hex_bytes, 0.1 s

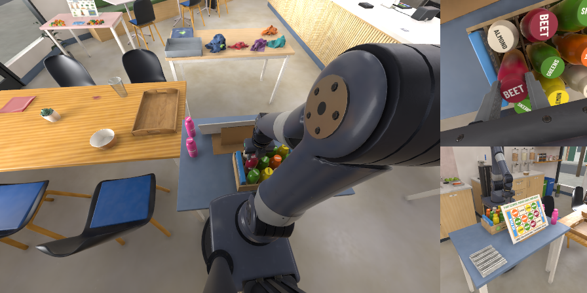R 150 577 315, -1 100 1, 100 1 8, 35. Base. Head -6 57. Camera 1602, 0 84 54, 100 0 0

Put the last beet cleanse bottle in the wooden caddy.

804803867800800800FFF800800800800800
